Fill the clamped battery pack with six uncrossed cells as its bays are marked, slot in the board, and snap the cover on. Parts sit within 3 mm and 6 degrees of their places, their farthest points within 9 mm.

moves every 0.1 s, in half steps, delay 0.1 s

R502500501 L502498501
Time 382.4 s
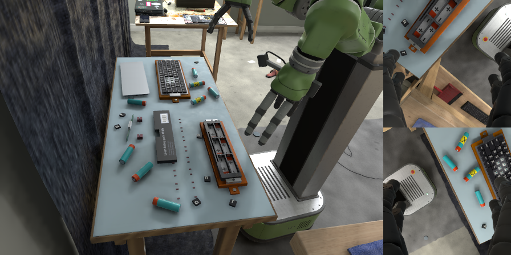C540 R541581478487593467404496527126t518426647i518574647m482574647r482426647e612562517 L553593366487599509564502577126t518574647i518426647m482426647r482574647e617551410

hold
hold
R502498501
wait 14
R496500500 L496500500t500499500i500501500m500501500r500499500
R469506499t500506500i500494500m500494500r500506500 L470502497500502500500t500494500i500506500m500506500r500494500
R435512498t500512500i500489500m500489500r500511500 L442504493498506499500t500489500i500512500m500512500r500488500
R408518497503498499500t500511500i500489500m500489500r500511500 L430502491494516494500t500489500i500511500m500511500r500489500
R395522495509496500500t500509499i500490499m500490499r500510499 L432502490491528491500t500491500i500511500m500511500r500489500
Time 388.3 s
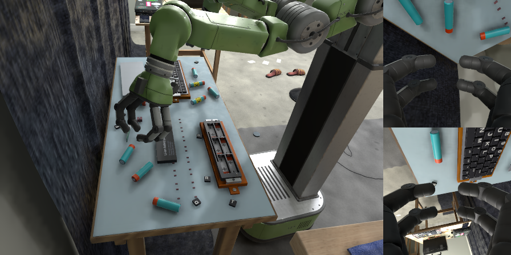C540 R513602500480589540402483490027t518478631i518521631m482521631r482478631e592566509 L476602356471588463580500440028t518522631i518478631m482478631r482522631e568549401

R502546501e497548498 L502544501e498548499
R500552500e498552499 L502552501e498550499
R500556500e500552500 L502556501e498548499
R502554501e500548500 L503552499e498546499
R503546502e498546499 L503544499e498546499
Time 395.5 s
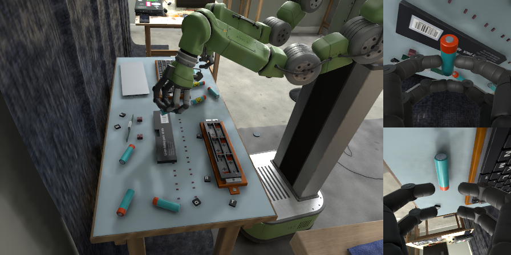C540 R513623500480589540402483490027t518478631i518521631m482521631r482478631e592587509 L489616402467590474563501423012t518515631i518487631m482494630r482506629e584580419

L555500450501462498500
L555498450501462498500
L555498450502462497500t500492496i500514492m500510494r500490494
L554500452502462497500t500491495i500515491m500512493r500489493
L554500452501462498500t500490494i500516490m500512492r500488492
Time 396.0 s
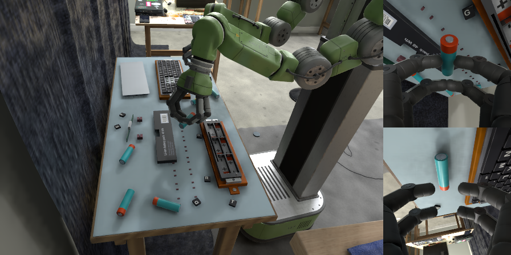C540 R513623500480589540402483490027t518478631i518521631m482521631r482478631e592587509 L504616388479592466586501449012t518515631i518487631m482494630r482506630e590581416

L554498452501460498500t500491495i500515491m500511493r500489493
L556500453501462498500t500494497i500510494m500507496r500493496
L556500453503462499500t500495497i500509495m500505497r500495497
L556500453503462499500i500508495
L555502455503462499500e512500486
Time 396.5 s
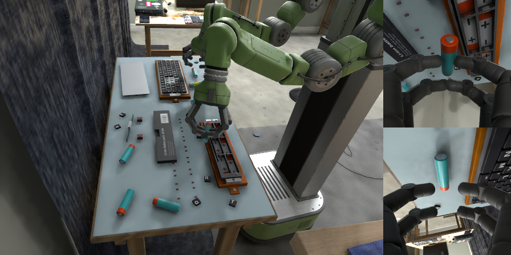C540 R513623500480589540402483490027t518478631i518521631m482521631r482478631e591587509 L518616375493593463598501483012t518515631i518487631m482494630r482506630e596581412

L555506455503462499500e514502487
L556514453501468498500t500495498e517504489
L555522455501474498500e521508491
L542526466500484500500e519512495
L525526480e514512499
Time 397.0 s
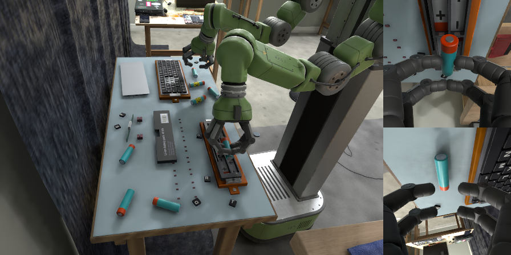C540 R513623500480589540402483490027t518478631i518521631m482521631r482478631e592587509 L532619364504593464599500511012t518515631i518487631m482494630r482506630e601582409

L511516492e505510498
hold
hold
hold
L501500498504500500500
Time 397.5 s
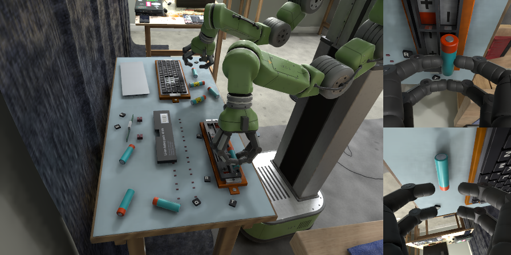C540 R513623500480589540402483490027t518478631i518521631m482521631r482478631e591587509 L536623360505593465599500516012t518515631i518487631m482494630r482506630e603584409

L500502496509500500500
L500508496508500502500
L502512497506500501500
L501510498
L502502497502500501500
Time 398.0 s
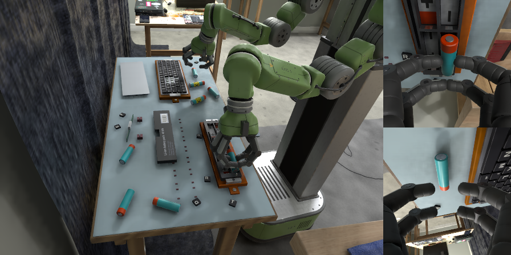C540 R513623500480589540402483490027t518478631i518521631m482521631r482478631e591587509 L536625359505595470599500516012t518515631i518487631m482494630r482506630e602583408

hold
L504498497497500501500t500496498i500506497m500504498r500496498
L503500499494500499500t500499499i500502499m500501499r500499499
L502500501492500498500t500501500i500499500m500499500r500501500
L501500503494500499500t500502500m500499500r500501500
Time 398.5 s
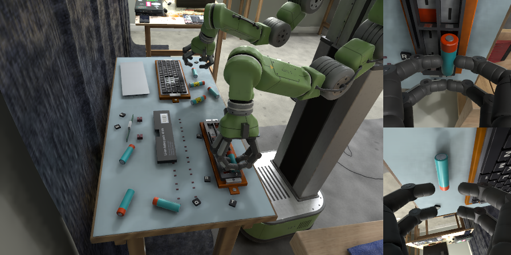C540 R513623500480589540402483490027t518478631i518521631m482521631r482478631e591587509 L536626358505595469599500516012t518515631i518487631m482494630r482506630e602584408

L501500503496500500500t500503500i500497500m500498500r500502500
L501498503496500500500t500503500i500497500m500498500r500502500
L501494503496500500500t500494500i500503500m500502501r500498501
L502488505504500500500t500492500i500505500m500504501r500496501
L502484508515500502500t500492499i500505500
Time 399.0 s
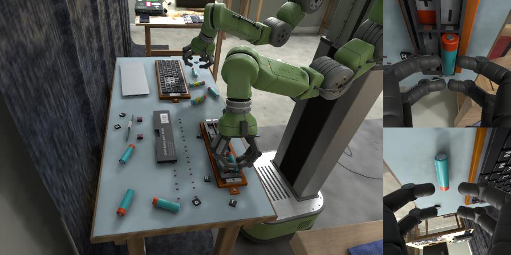C540 R513623500480589540402483490027t518478631i518521631m482521631r482478631e591587509 L536626359506593464599500516016t518516631i518485631m482492630r482508630e602584409

L501486510519500503500t500498498i500502499m500501499r500499499
L499492513520500504500t500495496i500507496m500508495r500492495
L498496515521500503500t500493496i500511494m500513492r500487492
L499498513521500503500t500491495i500513492m500516490r500485490
L499498511520500504500i500509495r500485490
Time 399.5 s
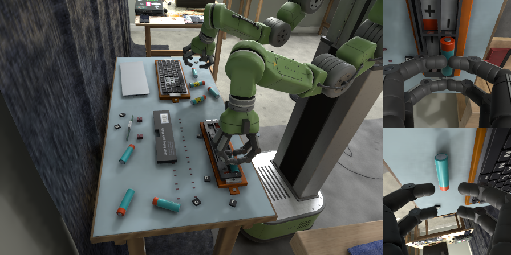C540 R513623500480589540402483490027t518478631i518521631m482521631r482478631e591587509 L536623362504597478599500516000t518508629i518492629m482494631r482506631e601581406

L501500507520500504500t500494497i500509495r500484490
L502504505521500503500m500516490
L503508502520500502500t500498499i500504498m500511494r500489494
L503516499512500502500t500502501i500498501m500504498r500496498
L501524498
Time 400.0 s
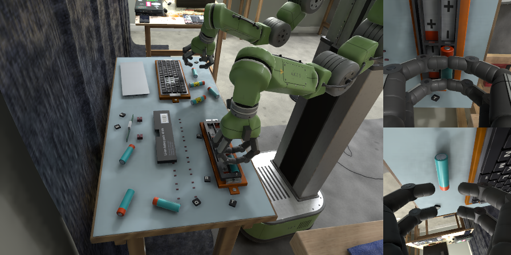C540 R513623500480589540402483490027t518478631i518521631m482521631r482478631e591587509 L535624364501600498599499516000t518506628i518494628m482494631r482506631e600578403

L502532497t500501501
L504538497t500497499i500504498m500508495r500491495
L504538497t500493497i500509495m500513493r500486493
Lt500493497i500510494m500515493r500485493
hold
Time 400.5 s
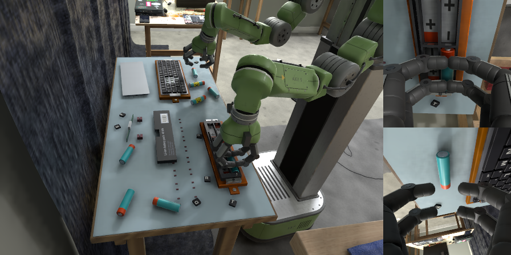C540 R513622501480589540402482490027t518478631i518521631m482521631r482478631e591587509 L535627364499600499599501516000t518506627i518494627m482494628r482505627e600579402

Lt500493498i500510495m500515494r500485494
R497502496 L502526497t500494498
R496512500 L497490489502502497500t500499500i500504498m500508497r500492497
R493522505503498499500t500502500i500497500m500497500r500503500 L487454482499506497500t500508503i500493501m500494501r500505501
R494530506502496501500t500504500i500495500m500495500r500505500 L477446476496518498500t500514503i500485503m500485501r500515502
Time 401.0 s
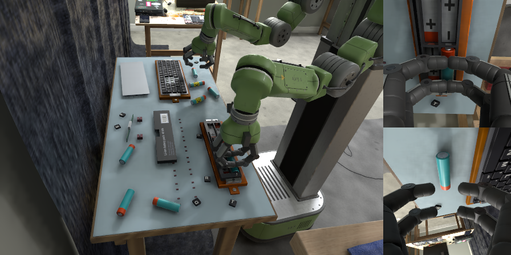C540 R513624501480589540402483490027t518478631i518521631m482521631r482478631e591588509 L535627363500600500599500515000t518506628i518494628m482495629r482505629e600579402

R498532508t500504500i500495500m500495500r500505500 L475462479494530499500t500513503i500485503m500485502r500515502
R502524508500498500500t500504500i500495500m500495500r500505500 L477478483491534500500t500508501
R504516505t500499500i500495500m500495500r500505500 L477484483490536501500
Ri500495500m500495500r500505500 L477490483490536501500m500498500
Ri500495500m500495500r500505500 L476494482492536502500
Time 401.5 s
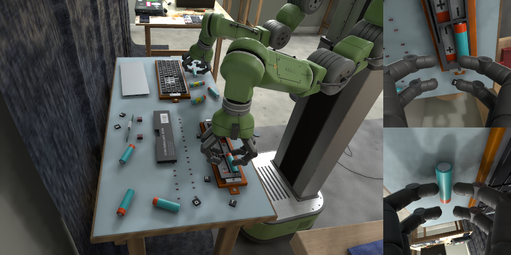C540 R512631502479589541402483488016t518483631i518515631m482515631r482485631e593590510 L528618357500600494599500490026t518521631i518479631m482479631r482521631e593575398

Ri500501500m500495500r500505500 L475496484491536504500
R500500500i500502500m500495500r500505500 L476494482491536504500
Rm500495500r500505500 L476494485491536504500
Rt500503499i500498499m500499499r500501499 L478496486493536505500
Rt500507497i500492496m500495496r500506496 L478496486493534505500
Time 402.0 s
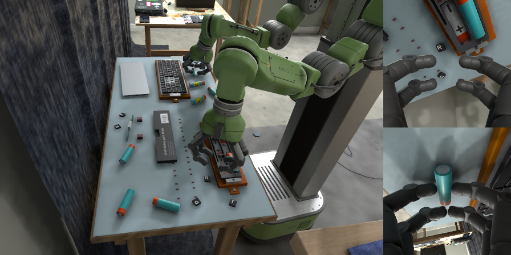C540 R512631502479589540402483488017t518480631i518514631m482507631r482492631e593590510 L521617352494599487591500458027t518522631i518479631m482479631r482521631e589576397

Rt500505500i500498500m500497500r500503500 L479496484493532505500
Rt500503499i500498499m500497499r500503499 L487498491494520503500
Rt500506498i500492496m500492496r500507496 L497500498497508501500
Rt500509495i500486491m500487491r500513491
Rt500510495i500485491m500487491r500513491
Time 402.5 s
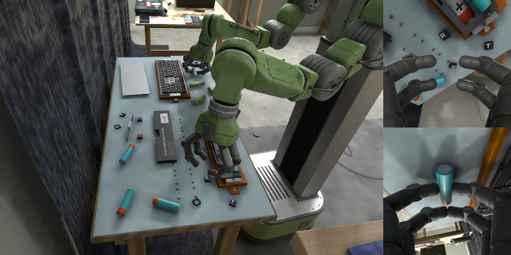C540 R512631502479589540402483488012t518484630i518513631m482506630r482494630e593590510 L516617349488598484579499438027t518522631i518479631m482479631r482521631e588577396

R502498501t500511494i500484490m500486491r500514491 L502498501499502502500
R503482499 L491498495498514503500
R503464495500498500500 L483496489495528504500
R502448483500488500500 L478496486494534506500
R501440473500478500500 L478498486493536508500
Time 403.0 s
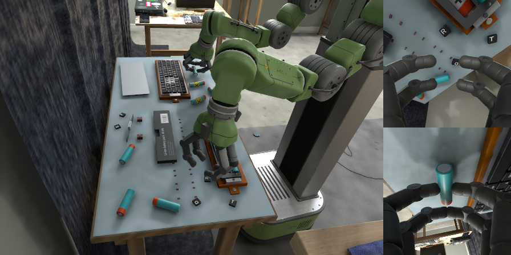C540 R512628501479589540402483487012t518485631i518513631m482506630r482494630e592589509 L514616348485598484572500431027t518522631i518479631m482479631r482521631e587578395

R501450466499470497500 L479498484495536509500
R501470464499464497500 L481496485495536509500
R501482464499462497500 L480496487495536509500
R500488463499462497500 L480498487495536509500
R500492463499462497500 L480498487497536510500
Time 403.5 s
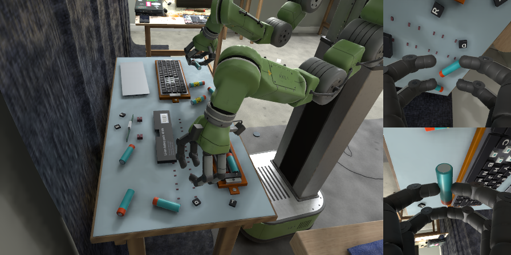C540 R512617493471590534408484463012t518485631i518513631m482506630r482494630e593587509 L508616344474596486548500412027t518522631i518479631m482479631r482521631e587578392

R501494462499462497500 L482500488497536510500
R501496462499464497500 L482500488497534510500
R502498460499462497500 L482500488497536510500
R502500460499462497500 L482502488500536509500
R502500460499462497500 L483502486500536509500
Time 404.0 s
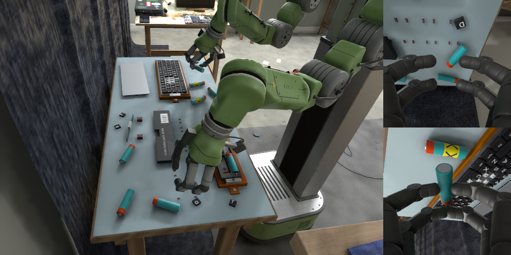C540 R511616481463591521428487431012t518485631i518513631m482506630r482494630e593588508 L502616340463593495513500401027t518522631i518479631m482479631r482521631e586577387

R502498460501462498500 L483504486500536509500
R502498460501462498500 L484506487500534509500
R503500458501462498500 L484510487501532510500
R504500459501462498500 L483514486501526507500
R504498459499464497500 L484520487500516504500
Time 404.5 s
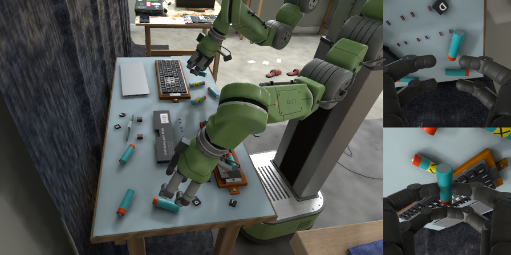C540 R511616470460591509453489412012t518485631i518513631m482506630r482494630e592589507 L497618336457590508484500401027t518522631i518479631m482479631r482521631e582573380

R504498459500464496500 L488522489501508503500
R504500459501462498500 L494514494
R504500459501462498500
R505498462501462498500 L503498504
R504498459501462498500
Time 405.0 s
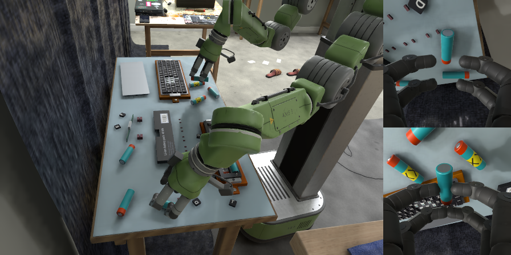C540 R512616458461592497486491401012t518485631i518513631m482506630r482494630e590590505 L493623333455588514473501404027t518522631i518479631m482479631r482521631e580570376

R507500458501462498500
R507498458501462498500
R506498460503462499500
R504498459503462499500
R507500458501462498500
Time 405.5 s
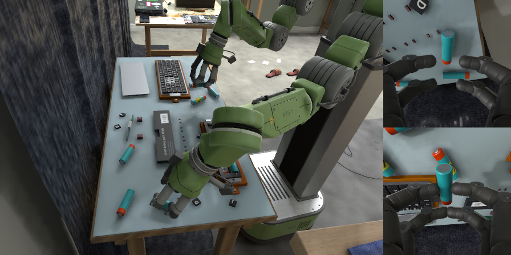C540 R513616445467593485524493403012t518485631i518513631m482506630r482494630e587589501 L494623333455588513473501404027t518522631i518479631m482479631r482521631e580570376

R509498459500462500500
R509498459500462500500
R509498459503462499500
R509498459503462499500
R508500461502462501500
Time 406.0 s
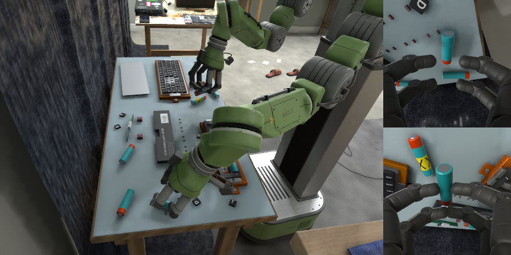C540 R515616433475594476557494418012t518485631i518513631m482506630r482494630e583588496 L494623333455588513473501404027t518522631i518479631m482479631r482521631e580570376

R510500462502464501500
R511498460502464501500
R511496460502462501500
R510498462502462501500
R510498462502462501500
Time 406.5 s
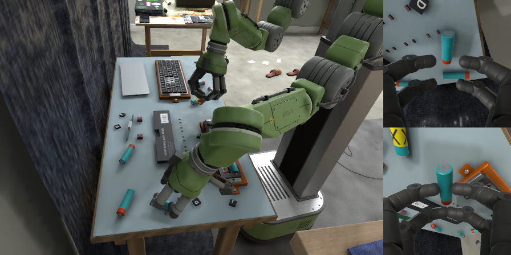C540 R517617421483594471581497442012t518485631i518513631m482506630r482494630e578586490 L494623333455588513473501404027t518522631i518479631m482479631r482521631e580570376

R511498460500462500500
R511498463500462500500
R511500463502462501500
R511500463502462501500
R511500463501464503500
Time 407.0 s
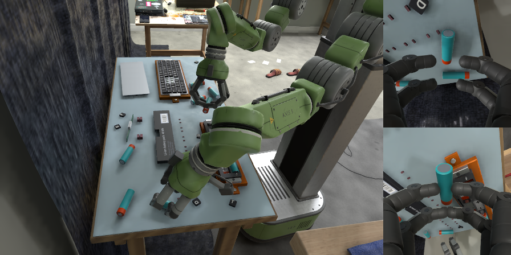C540 R520617410494595469597498474012t518485631i518513631m482506630r482494630e574583484 L494623333455588513473501404027t518522631i518479631m482479631r482521631e580571376

R511502463501464503500
R511506463501462503500
R513512457501466503500
R511514456499472502500
R507510472500484500500
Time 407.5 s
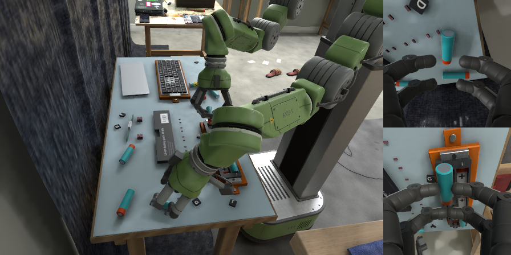C540 R523619399503595470600500508012t518485631i518513631m482506630r482494630e569579475 L494623333455588513473501404027t518522631i518479631m482479631r482521631e580571376

hold
R503498502
hold
hold
R501498503
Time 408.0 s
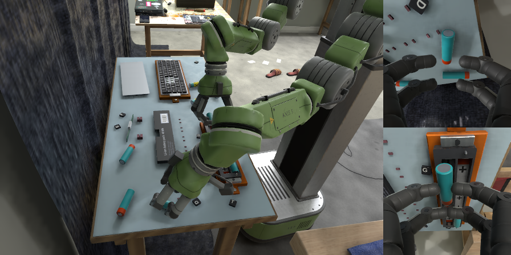C540 R524620395505595470599499515012t518485631i518513631m482506630r482494630e568577473 L494623333455588513473501404027t518522631i518479631m482479631r482521631e580571376

hold
R500498504
hold
hold
hold
R502510492499498502500
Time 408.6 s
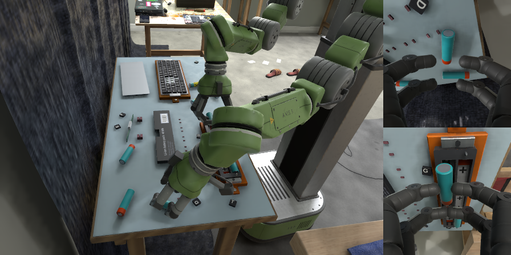C540 R524620395505595470599499515012t518485631i518513631m482506630r482494630e568577473 L494623333455588513473501404027t518522631i518479631m482479631r482521631e580571376

R504520484
R504516489
hold
hold
hold
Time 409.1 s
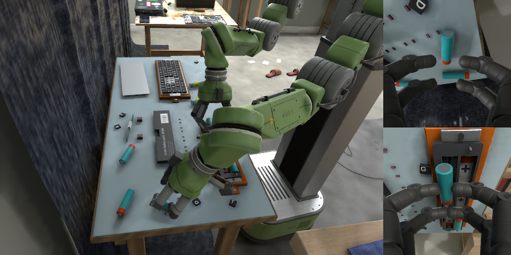C540 R524624393505595470599500516012t518485631i518513631m482506630r482494630e568577471 L493623333455588513473501404027t518522631i518479631m482479631r482521631e580571376

hold
hold
L501498503
hold
hold
L503496504
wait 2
R505500507504502500500
R509502512509504500500
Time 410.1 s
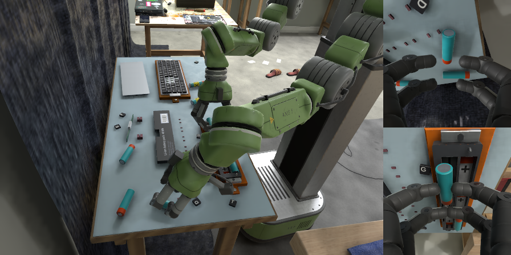C540 R524624393505595470599500516012t518485631i518513631m482506630r482494630e568578472 L493623333455588513473501404027t518522631i518479631m482479631r482521631e580571377

R509508509508502502500
R505512503506500501500
R503510499
R502502497
R502498497
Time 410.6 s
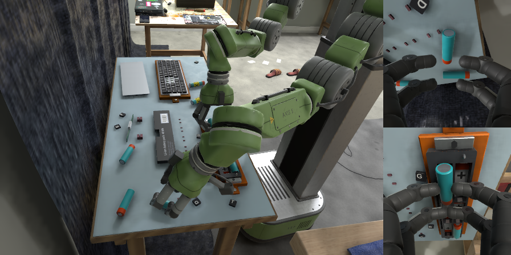C540 R525626394504597476599500515012t518485631i518513631m482506630r482494630e569577470 L494623333455588513473501404027t518522631i518479631m482479631r482521631e580571377

R502498497497500501500t500508496i500487494m500489494r500511494
R502498501494500499500t500503499i500495498m500496498r500504498
R501498503491500500500t500499500i500501500m500501500r500499500
R501498503493500501500t500498500
R503500504496500500500t500497500i500503500m500502500r500498500
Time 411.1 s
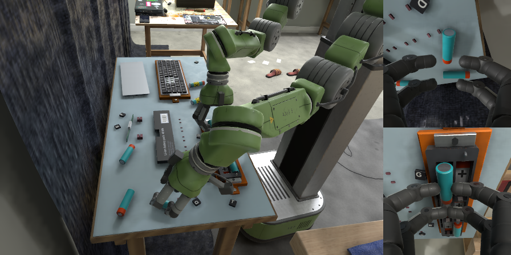C540 R525626393504596472599500514012t518485631i518513631m482506630r482493631e569578471 L493623334455588513473501404027t518522631i518479631m482479631r482521631e580571377

R503498504495500497500t500496500i500504500m500505500r500495500
R500494504t500506500i500496500m500497500r500503500
R498488503503500502500t500509499r500505500
R496484503512500502500t500508500r500505500
R499484506517500502500t500502498i500497498m500499499r500501499
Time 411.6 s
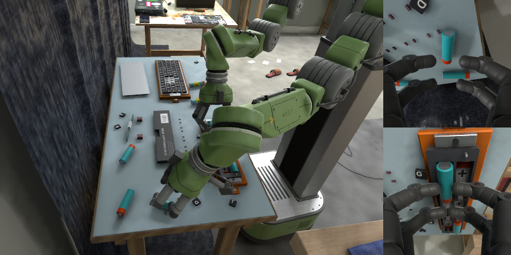C540 R525625394505595470599500515012t518486632i518513632m482507631r482493631e569579472 L493623333455588513473501404027t518522631i518479631m482479631r482521631e580571377

R499490513517500502500t500504497i500492495m500493495r500507495
R500494516517500502500t500507496i500488493m500487492r500513492
R498496515517500502500t500509495i500487492m500485490r500515490
R499498513517500502500i500491495m500485491r500515491
R500502512519500503500t500506497i500491495
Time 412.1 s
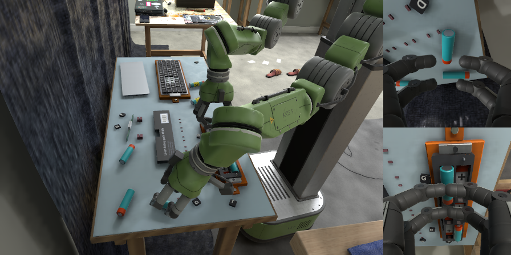C540 R524623396503599485599500514000t518493628i518505627m482506630r482494630e568573467 L493623333455588513473501404027t518522631i518479631m482479631r482521631e580571377

R501504507519500503500
R503506504517500502500t500503499i500496498m500489494r500511494
R502514501t500498501i500502501m500496498r500504498
R503522499
R502530501
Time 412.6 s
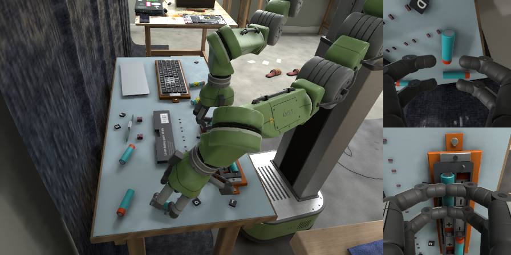C540 R524625398501600500599499514000t518493629i518506628m482506631r482494631e567569462 L493623333455588513473501404027t518522631i518479631m482479631r482521631e580571377

R504538500500500500500t500501500i500498500m500494497r500506497
R505538503t500504498i500494498m500489495r500511495
Rt500502500i500498501m500493499r500507498
hold
Rr500507499
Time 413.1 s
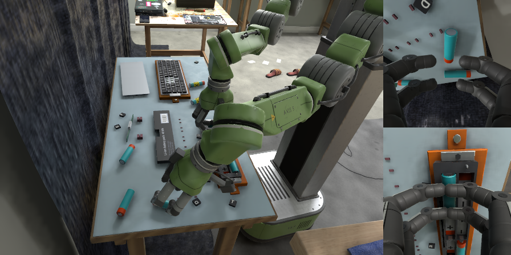C540 R524627397499600498599501515000t518492629i518505626m482506628r482494629e566569461 L494622334455588513473500404027t518522631i518479631m482479631r482521631e580570376

R506526506m500493500 L496502500
R506488517t500498501i500503503m500498502r500501501 L488510500
R508450534501500498500t500492502i500511504m500508503r500492502 L481520501498502499500t500496500i500503500m500503500r500497500
R507436566489494503500t500487503i500515503m500515501r500485501 L483526502t500494500i500505500m500505500r500495500
R512452598479486504500t500489502i500513501m500514500r500486500 L490526506497502501500i500505500m500505500r500495500
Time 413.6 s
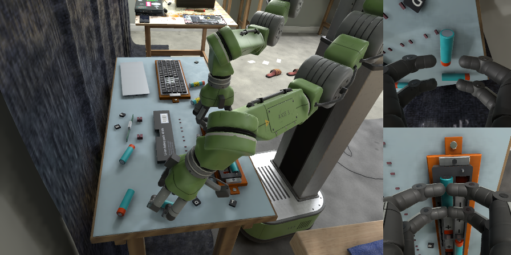C540 R524624400500600499599500515003t518489630i518508629m482507630r482492630e568570464 L491626333455588513472501404026t518521631i518479631m482479631r482521631e578569376

R516476619475482504500 L497520510t500496500i500505500m500505500r500495500
R515486621473482503500t500498499 L501514507499500502500i500499500m500505500r500495500
R513494617474482502500t500500499 L502508501t500498500i500498500m500505500r500495500
R512496614475482500500 Lt500497500i500498500m500505500r500495500
R512500614475480500500 Lt500496500m500505500r500495500
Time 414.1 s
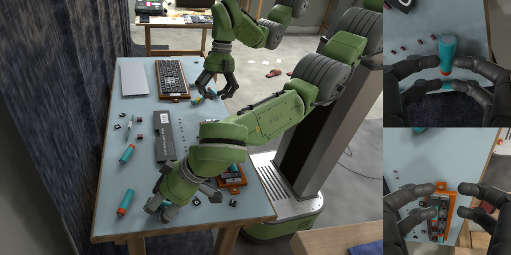C540 R527616427498597476596509528027t518478631i518521630m482521631r482479631e579585492 L489631334455588513471500404016t518514631i518483631m482487631r482513631e576568375

R513504612475480500500 Lt500501500m500505500r500495500
R514514604478482502500 Lm500505500r500494500
R511524591482486499500 Lt500498498i500503498m500502498r500498498
R507528561489492499500 Lt500493497i500509496m500506495r500494495
R504528534 Lt500490494i500514493m500512491r500489491
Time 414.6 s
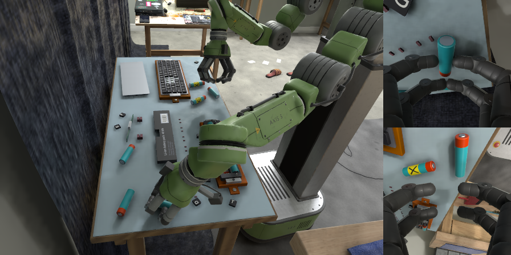C540 R530619454503590456590516540027t518479631i518521630m482521631r482478631e594591510 L489631334455588513472500404016t518514631i518482630m482493631r482506631e576568375

R503518515 Lt500491495i500514493m500513492r500488492
Lt500491495
R502500501
Li500515493
L503498504
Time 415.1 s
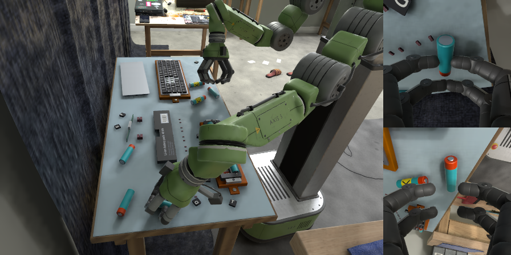C540 R531623458504589455590517541027t518479631i518521630m482521631r482478631e597592512 L489631334455588513472500404012t519511630i518483630m482494629r482506629e576568375

L503484504
L503466506500498500500
L508450511500488500500
L514444517498478499500
L516454520498470499500
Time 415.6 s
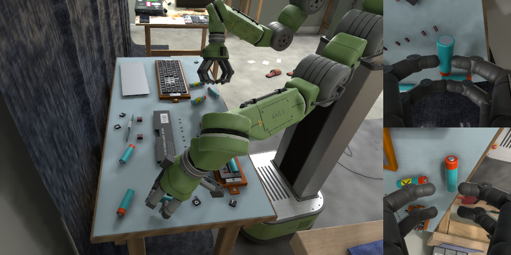C540 R530623458504589455590517541027t518479631i518521630m482521631r482478631e596592512 L490625334455588512475500403012t519511631i518483630m482494629r482506629e578570377

L515466522501466498500
L515478522501464498500
L517484523499464497500
L519488524499464497500
L520490525501462498500
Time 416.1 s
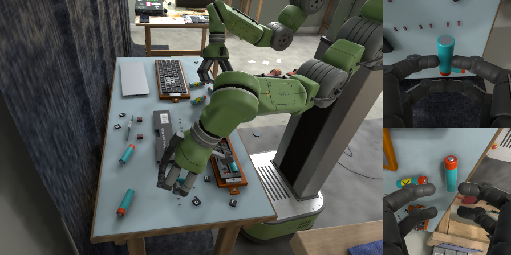C540 R531623458504589455590517541027t518479631i518521630m482521631r482478631e596592512 L494617339455589497506499400012t519511631i518483630m482494629r482506629e584577386

L521492528501462498500
L523494529501464498500
L522496526502464497500
L522500526502462497500
L522500526501462498500
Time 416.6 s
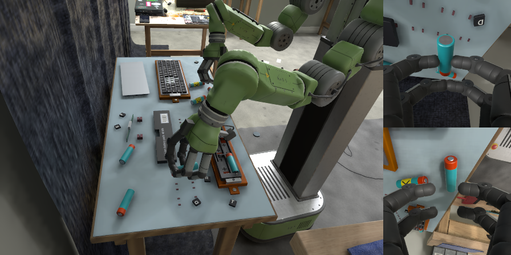C540 R531623458504589455590517541027t518479631i518521630m482521631r482478631e596592512 L500616346460590483540500408012t519511631i518483630m482494629r482506629e588581395

L524500527501464498500
L524498527501464498500
L526498528502462497500
L524498527501462498500
L524500527503464499500
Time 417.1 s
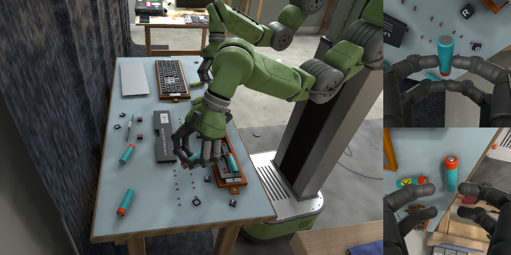C540 R531623458504589455590517541027t518479631i518521630m482521631r482478631e596592512 L506616352470591471569500427012t519511631i518483630m482494629r482506629e591583402

L525500530503464499500
L526498528501462498500
L526498528502462497500
L525500530504464497500
L526502528503464499500
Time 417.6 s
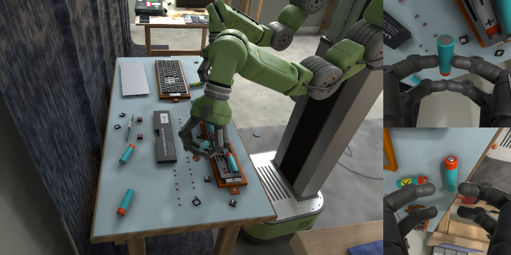C540 R531623458504589455590517541027t518479631i518521630m482521631r482478631e596592512 L513616359482592464589500455012t519511631i518483630m482494629r482506629e593583406

L526502528503462499500
L526502531503462499500
L525502530503462499500
L525506530503462499500
L526506528502464501500
